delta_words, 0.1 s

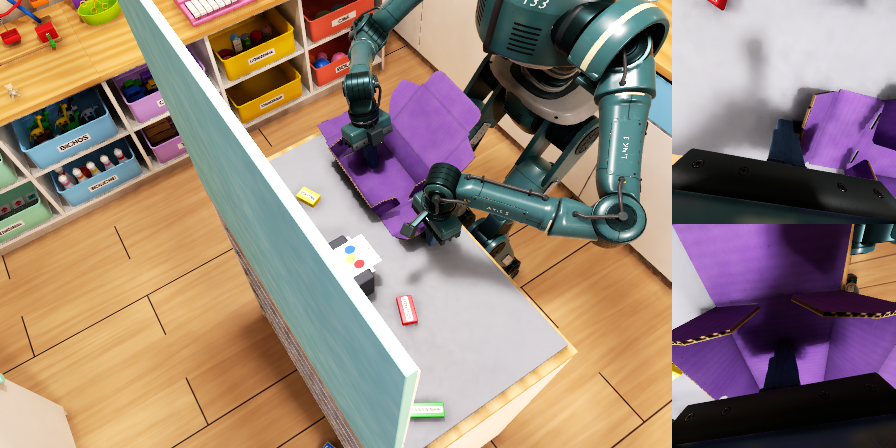R 22 1033 822, 12 96 -24, 83 3 56, 0. L 144 1030 599, -1 100 0, -48 -1 88, 0. Base. Camera 1859, -5 85 53, 100 6 0

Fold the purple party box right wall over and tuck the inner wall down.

R down 11 tipaway 0 L left 15 down 7 away 26 tipaway 0 open 1 B500500500
